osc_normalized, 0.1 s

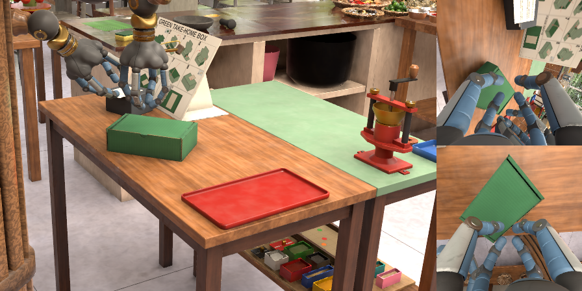R 651 -53 154, 0 0 -100, -100 -9 0, 31, tips 0 -28 177, 23 0 176, 0 22 176, -22 0 176. L 713 78 170, 60 -41 -69, 79 43 43, 39, tips 0 30 179, 29 0 179, 0 -29 179, -29 0 179. Base. Camera -909 -846 724, 87 32 -37, 36 -93 4

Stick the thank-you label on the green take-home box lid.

[0.000, 0.000, 0.000, 0.000, 0.000, 0.000, 0.60, 0.000, 0.018, -0.002, 0.022, 0.000, 0.007, 0.000, 0.029, 0.007, -0.023, 0.000, 0.007, 0.000, 0.000, 0.000, 0.000, 0.000, 0.000, 0.60, 0.000, 0.000, 0.000, 0.000, 0.000, 0.000, 0.000, 0.000, 0.000, 0.000, 0.000, 0.000, 0.000, 0.000, 0.000]
